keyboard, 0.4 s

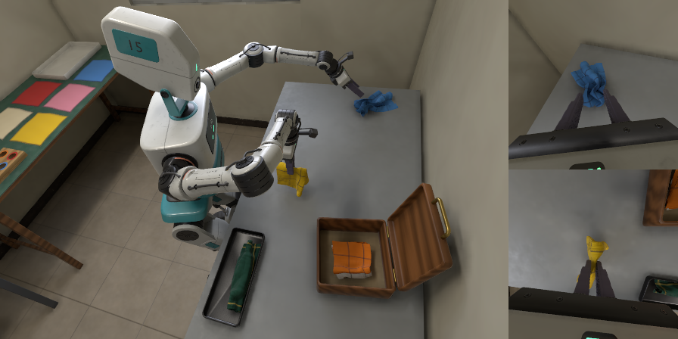R 8 914 719, 0 100 0, -27 0 -96, 12. L 352 929 1161, 64 76 11, 16 0 -99, 49. Base. Camera 1052, -11 77 62, 99 15 0

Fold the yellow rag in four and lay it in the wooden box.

R> x5
